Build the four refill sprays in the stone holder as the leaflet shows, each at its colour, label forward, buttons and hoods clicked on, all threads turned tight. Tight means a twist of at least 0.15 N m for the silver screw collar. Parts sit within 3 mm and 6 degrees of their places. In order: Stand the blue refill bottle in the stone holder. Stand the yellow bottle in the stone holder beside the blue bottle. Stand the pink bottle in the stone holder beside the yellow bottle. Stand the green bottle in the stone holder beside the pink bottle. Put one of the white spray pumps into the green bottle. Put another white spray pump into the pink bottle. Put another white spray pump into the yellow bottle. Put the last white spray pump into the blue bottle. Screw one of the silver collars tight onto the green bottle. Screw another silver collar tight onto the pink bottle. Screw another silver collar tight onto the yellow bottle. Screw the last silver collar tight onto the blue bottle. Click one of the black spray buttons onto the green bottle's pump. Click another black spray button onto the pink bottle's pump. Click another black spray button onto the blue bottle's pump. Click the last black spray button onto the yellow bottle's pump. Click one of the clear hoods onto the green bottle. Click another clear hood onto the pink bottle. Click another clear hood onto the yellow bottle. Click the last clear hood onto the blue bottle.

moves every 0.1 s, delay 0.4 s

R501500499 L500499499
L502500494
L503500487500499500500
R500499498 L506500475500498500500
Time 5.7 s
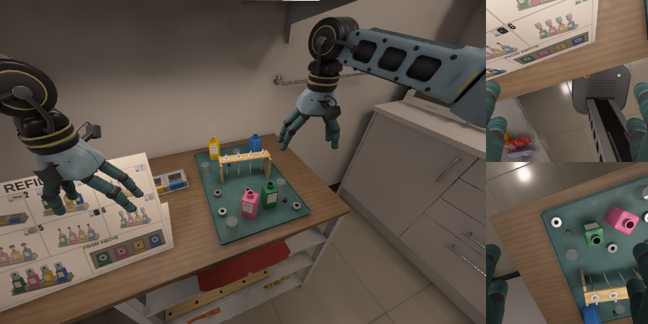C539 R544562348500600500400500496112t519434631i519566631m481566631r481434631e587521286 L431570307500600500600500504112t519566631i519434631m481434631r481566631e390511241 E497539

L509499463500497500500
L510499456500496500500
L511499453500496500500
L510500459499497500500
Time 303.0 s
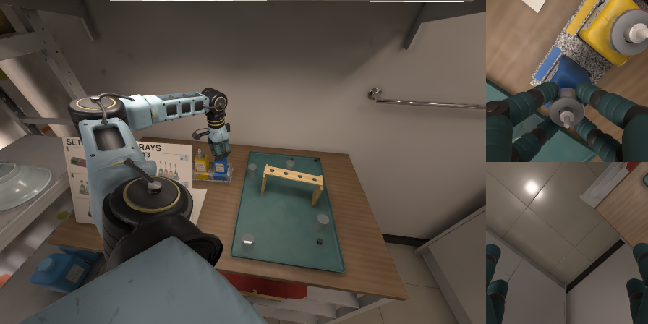C543 R628560256500600500443500582112t519434631i519566631m481566631r481434631e599519186 L479617387500600499450501587013t518515631i519485631m481486631r481514631e429548330 E555543

L500499499501505500500t500490497i500514494m500511494r500490495
L500500498501524500500i500513495
L500500498501544500500t500492497m500509496
L500500498500557500500i500512495m500510496r500490496
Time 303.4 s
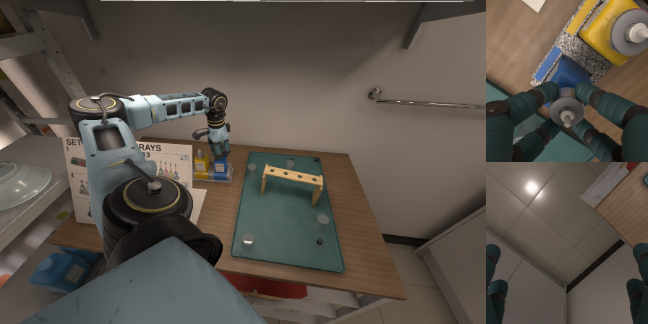C543 R628560256500600500443500582112t519434631i519566631m481566631r481434631e599519187 L479617387500600499450501587012t519514631i519486631m481489632r481511632e429548330 E555543

L500500499500562500500t499492497i500514495m500512495r500489495
L500500499500564500500t499491496i500515493m500513494r500487494e501503502
L499499499500565500500t499490496i500516493m500514494r500487494
L499499499500565500500
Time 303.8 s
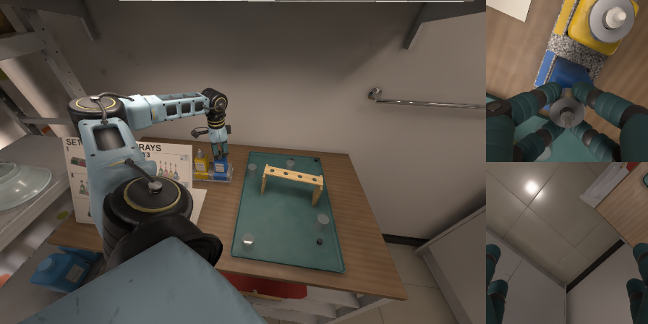C543 R628560256500600500443500582112t519434631i519566631m481566631r481434631e599519186 L479618387500600500480500598008t519511631i519488631m481491630r481510630e429548330 E555543

L499499499500564499500m500513494
L500500499500564499500
L500500499501564499500
L500500498501565500500
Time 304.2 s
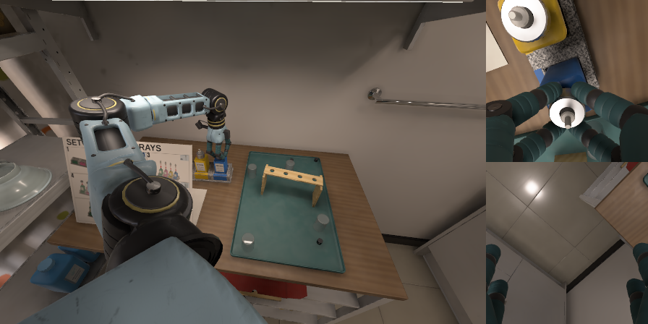C543 R628560256500600500443500582112t519434631i519566631m481566631r481434631e599519187 L479618387500600499554501584007t519511630i519488631m481492630r481509630e429548331 E555543

L500499498501565500500e500502501
L500499499500564500500
L500499499500564500500
L499500499500564500500
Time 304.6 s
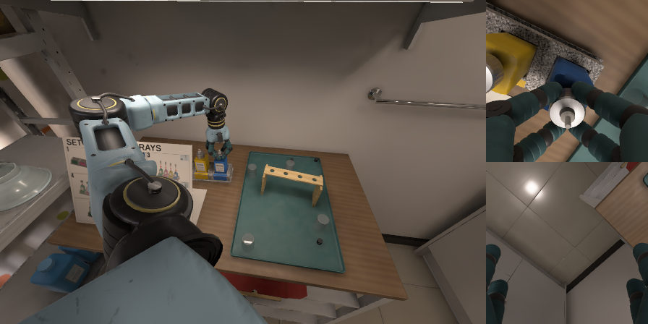C543 R628560256500600500443500582112t519434631i519566631m481566631r481434631e599519187 L479618387500600500597500523007t519511630i519488631m481492630r481509630e429548331 E555543

L500500498500565499500
L500500498500564499500
L500499499500564500500
L500499499500564500500e501503502
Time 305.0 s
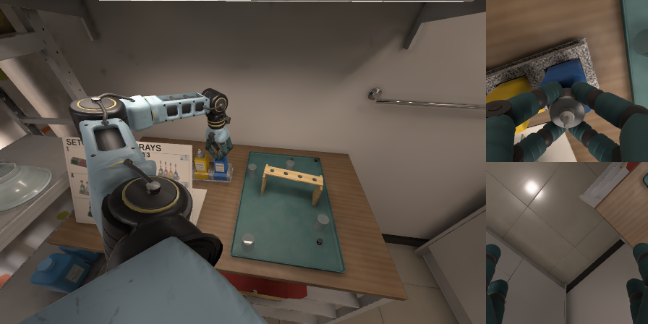C543 R628560256500600500443500582112t519434631i519566631m481566631r481434631e599519186 L479618387500600500586500449007t519511630i519488631m481492630r481509630e429548330 E555543

L500500499500565500500
L500500499500565500500
L500500499500560500500
L500499499500541500500
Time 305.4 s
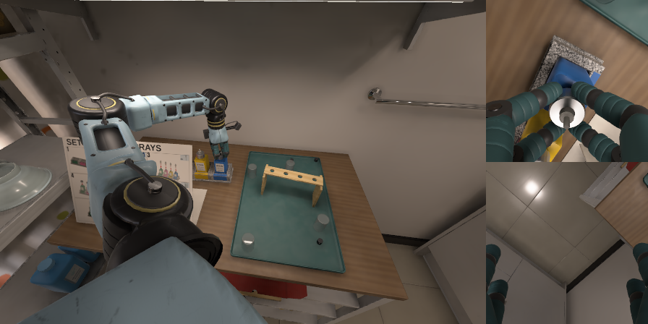C543 R628560256500600500443500582112t519434631i519566631m481566631r481434631e599519187 L479618387500600500526500403007t519511630i519488631m481492630r481509630e429548330 E555543

hold
hold
Lt499494498i500511496m500508497r500492497
L499499498
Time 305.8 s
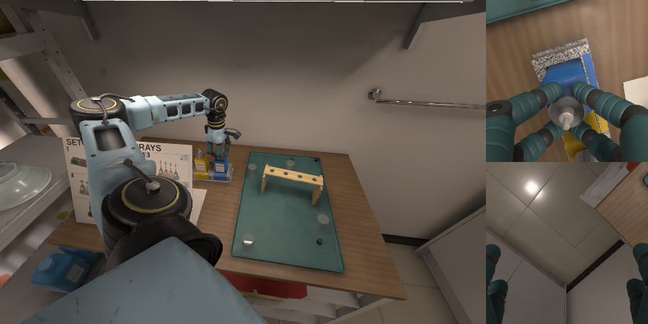C543 R628560256500600500443500582112t519434631i519566631m481566631r481434631e599519187 L479618387500600500454500411007t519511630i519488631m481492630r481509630e429549331 E555543

Lm500508496
Lt499495498i500509496m500506497r500494497
Lt500500499i500503498m500499499r500500499
Lt500505500i500496500m500492500r500507500
Lt500506500i500494500m500491501r500509501
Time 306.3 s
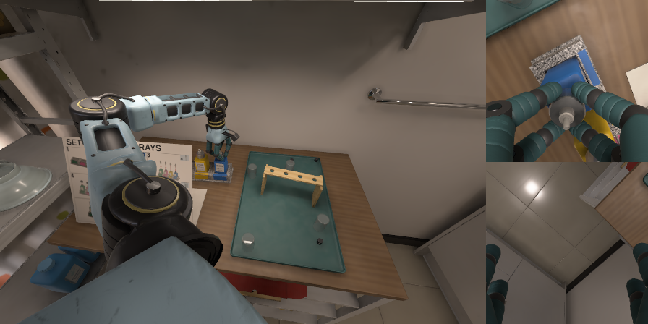C543 R628560256500600500443500582112t519434631i519566631m481566631r481434631e599519186 L479618387500600500445500417007t519512631i519488631m481492630r481509630e429548331 E555543

Lt499506501i500494501m500490501r500509501
Lt499505501m500494501r500508501
Lt500502500i500498500m500498500r500503500
Lr500500501
